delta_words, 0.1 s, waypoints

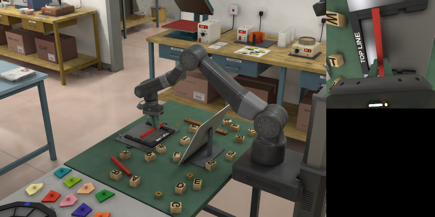R -61 980 1812, 13 98 -12, -80 17 58, 15. Base. Camera 1024, -1 43 90, 100 2 0

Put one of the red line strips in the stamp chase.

R right 1 near 1 close 8 B499500500
